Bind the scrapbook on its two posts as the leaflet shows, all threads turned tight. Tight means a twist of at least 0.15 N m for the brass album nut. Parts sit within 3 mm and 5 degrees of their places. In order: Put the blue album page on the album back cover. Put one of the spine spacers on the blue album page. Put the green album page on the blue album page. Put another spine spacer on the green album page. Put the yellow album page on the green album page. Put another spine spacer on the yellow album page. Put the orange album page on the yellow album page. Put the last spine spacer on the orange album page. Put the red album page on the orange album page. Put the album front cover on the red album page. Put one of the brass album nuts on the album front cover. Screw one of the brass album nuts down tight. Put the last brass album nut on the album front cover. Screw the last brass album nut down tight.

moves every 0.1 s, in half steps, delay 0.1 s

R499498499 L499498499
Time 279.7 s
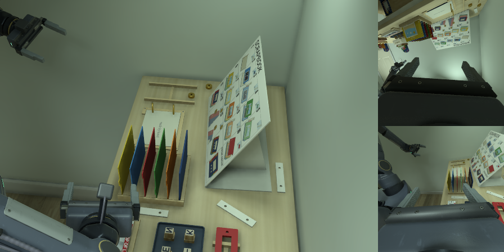C541 R463666395486531594599514510110e411596342 L401677547591521463542470585110e335605521

B502502505
B508508519
B517516537
B524522553
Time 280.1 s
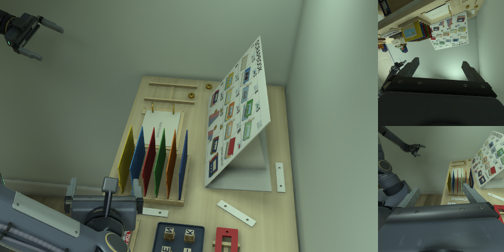C541 R464665401483531594598514513110e413596345 L397677550592521466539469587110e334605522

B528527563
B528528565
B527527562
B522522552
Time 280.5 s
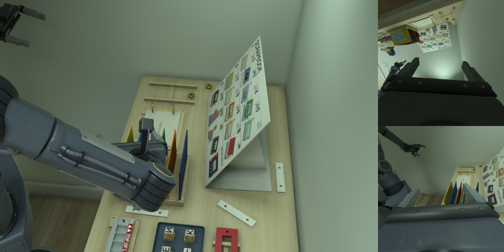C541 R470666438467531589594514531110e430596371 L378678573596521483523470592110e321605532

B516515537
B507507517
hold
hold
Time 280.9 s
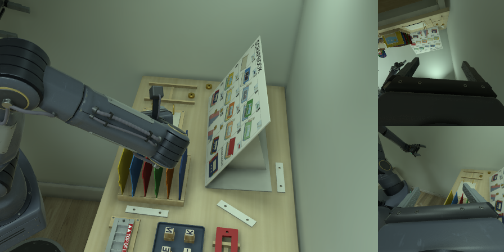C541 R470665456459531585591514539110e437596390 L366678582597521492515470594110e312605537

hold
hold
hold
hold
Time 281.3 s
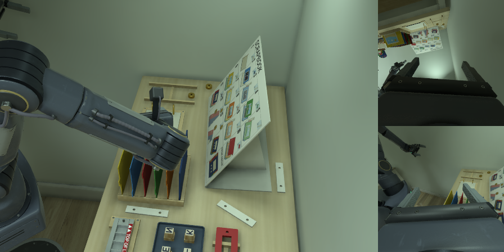C541 R471666456459531586591514539110e437596390 L367677582597521491515470594110e312605537

hold
R499502499 L499502499
R499514499e500514500 L499512499e500514500
R499530499e500532500 L499530499e500532500
R500544497e501544501 L500544497e500544500
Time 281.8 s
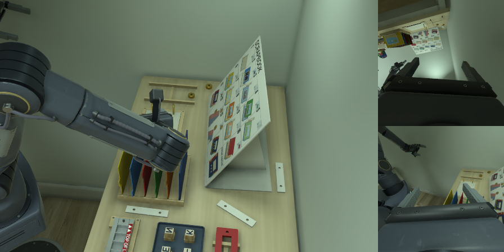C541 R471668456459531586591514539110e438597390 L367680582597521491515470594110e312606538

R499552499e506548500 L500552497e500550506
R499550499e504546499 L499550499e499548504
R499544499e500544500 L499544499e499544501
R499536499e497542500 L499536499e501540496
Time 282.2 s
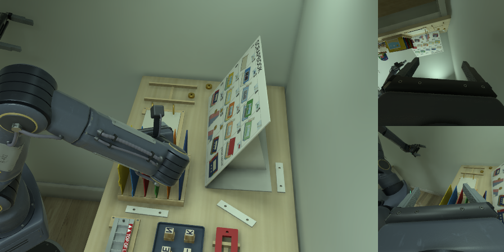C541 R471678456459531586591514539110e438607390 L367690582597521491515470594110e312616538

R499526499e492536500 L499524499e503532491
hold
hold
hold
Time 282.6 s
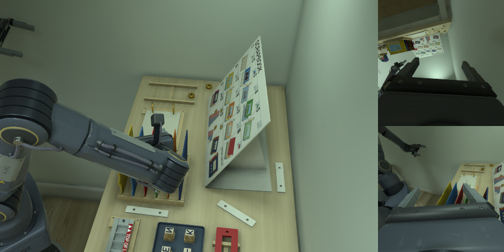C541 R471683456459531586591514539110e437614390 L367694582597521492515470594110e312622537

hold
hold
R496506490496506499460 L511500483506502497460
R494516483491512494460 L526498464511504491460
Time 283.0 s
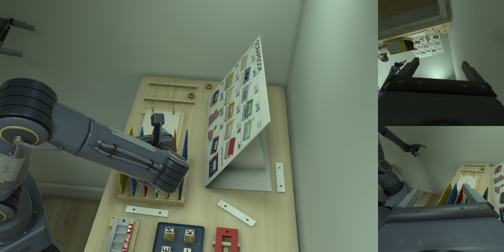C541 R471683456459531586591514538110e437614390 L367695582597521492515469594110e312622537

R491528475486520492460 L544496443518506487460
R491536469483524489500 L555496428524508484500
R490540465480528489460 L565496418527510481460
R490542465479530488460 L568496415527510481460
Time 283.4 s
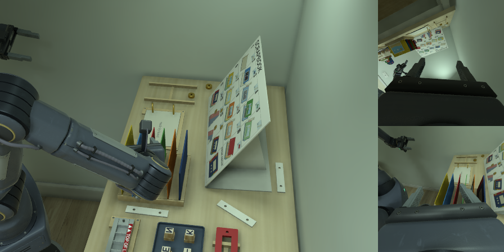C541 R469689451475542587597511523086e430611388 L377694569599512489516455588073e313620536

R488542463477530489460 L568496413529510481460
R488542463477530489460 L567496414529510481500
R491544466479528488462 L568496413529510481500
R494542477483524489500 L567496414527510481500
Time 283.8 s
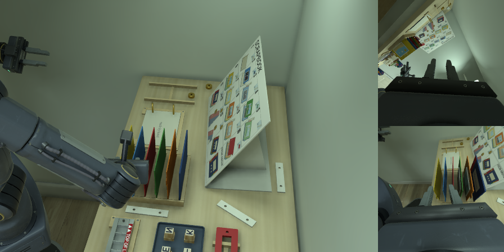C541 R467698443498557582600505499032e418607387 L392693551599501483514436575026e314621537

R497536497489516495500 L567496414529512481500
R499530513494508497500 L567498414529512481500
R500518514 L567498414529510481500
L568496413528510480500
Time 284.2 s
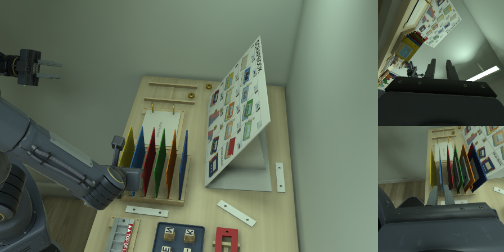C541 R467706443508563578599500489015e415606387 L407693534597492475509420559026e319625543

L568496413528510480500
L566498411529510481500
L566498411529510481500e564548543
L565498416529510481500
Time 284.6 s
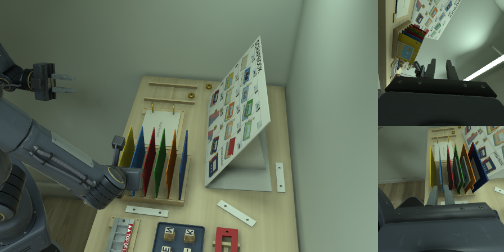C541 R467706444508563578599500489015e416606387 L421693515593485466500409541026e329634553

L565500416529510481500
L567500414529510481500
L562498418527508481500
L554498427524508484500
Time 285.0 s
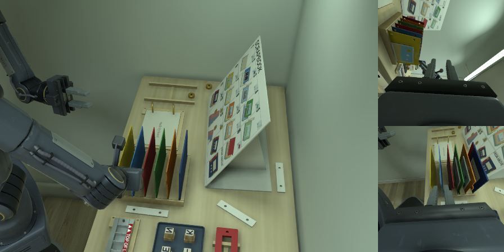C541 R467706444508563578599500489015e416606387 L436692498587480455489403522026e346643559

L540500444520506488500
L528500463513504493500
R497498500 L512498481507502496500
hold
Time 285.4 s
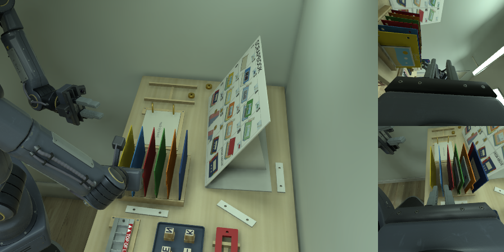C541 R467706444508563578599500489015e416606387 L444693487584479450483402511026e360647557

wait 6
R497498500
hold
hold
R499498499
R500502506
R502510516497500500500
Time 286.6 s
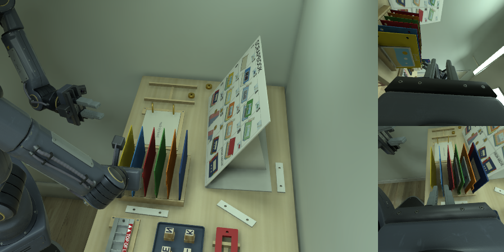C541 R467706444508563578599500490015e416606387 L444692487584479449482402511026e361647557

R503518525
R503522528
R502522527
R500518525
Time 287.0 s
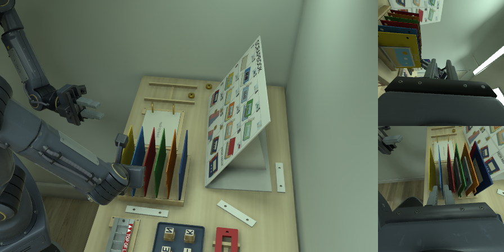C541 R467709448508564577599500490015e421607388 L444692487584479449482402511026e361647557

R500512517
hold
hold
hold
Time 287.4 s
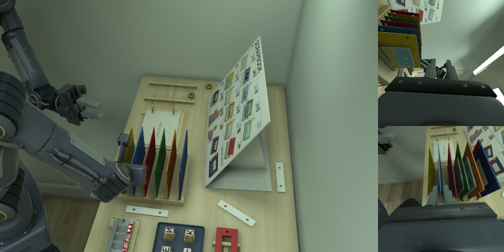C541 R468712452508564577599500490015e426609388 L444692487584479449482402511026e361647557

hold
R499500499501500499485
hold
hold
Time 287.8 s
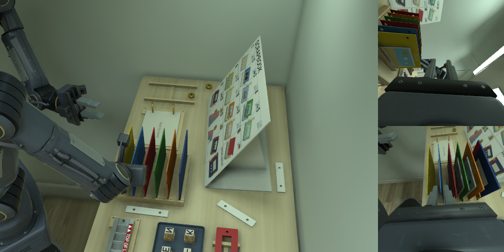C541 R468712452508563577599499490015e426609388 L444692487584479449482402511026e361647557

R497498500
hold
hold
R497496500
R497480500
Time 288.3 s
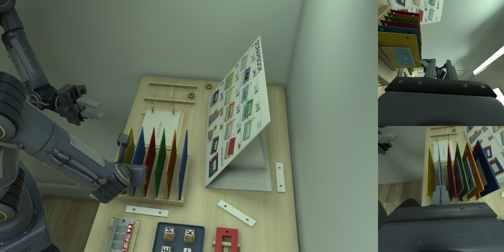C541 R468712452509563577599499489002e426609388 L444692487584479449482402511026e361647557

R497460500
R496440499
R497424500
R499408499500500503500
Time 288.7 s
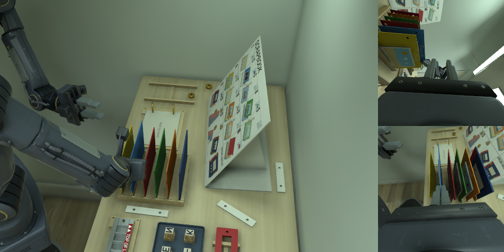C541 R468705452508563577599499490001e418607387 L444692487584479449482402511026e361647557

R500396500501502504500
R499408499507508513500
R499428499515512522500
R500452497517514531500
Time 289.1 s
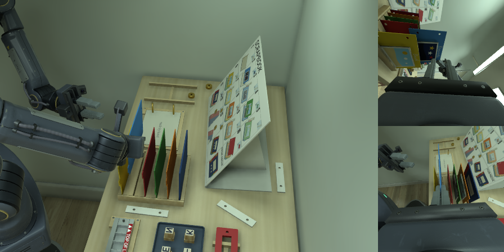C541 R468686452508562578599503487001e402605386 L444692487584479449482402511026e361647557

R500470497517516531500
R499482496517514531500
R497484497517514531500 L496498499
R499488496518514534500
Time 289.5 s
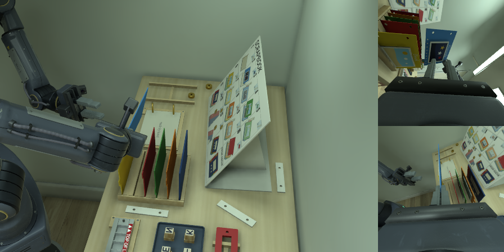C541 R468679452503554584594527479001e402605386 L444692487584479449482402511026e361647557

R497490497516512532500
R499492496515510534500
R499494496515510534500
R499498496515510534500
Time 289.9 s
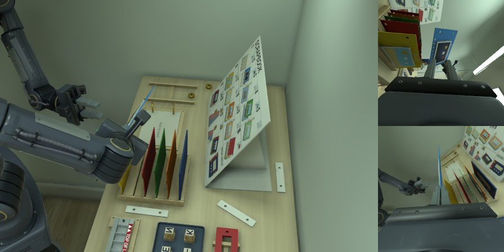C541 R468676451499544590582552475001e406605387 L444692487584479449482402511026e360647557

R497500497515508534500
R497504497513506535500
R499506496513506535500 L501498499
R499508496513506535500 L508496494
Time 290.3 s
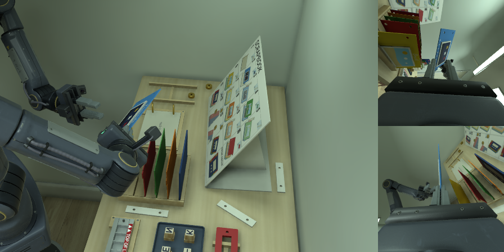C541 R468677450495534594565573477001e412606387 L444692487584479449482402511026e360647557

R499512496512506537500 L515494487
R499514496512504537500 L518494487
R499516496512502537500 L518494487
R499516496512502534500 L515494487
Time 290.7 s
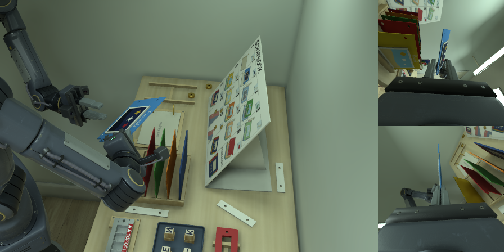C541 R468679450491524597542589482001e421607388 L447692485584479449482402511026e363647556

R497516497509502531500 L517494488
R497514497507502524500 L520494486
R497510497506500517500 L525492483
L531490480
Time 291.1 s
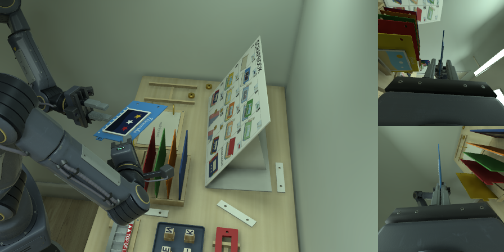C541 R468683449488515598521597488001e430611388 L451691483584479449482402511026e367647555

L534490480
R497498500500500500500 L528490480
L521492484
L511496491
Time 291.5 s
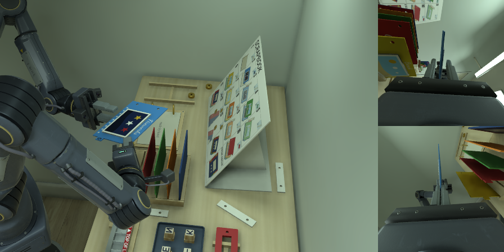C541 R468684449487513598518598489001e432611388 L458689479584479449482402511026e372647552

L503498497
L497498500
hold
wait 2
L497498500500500500474
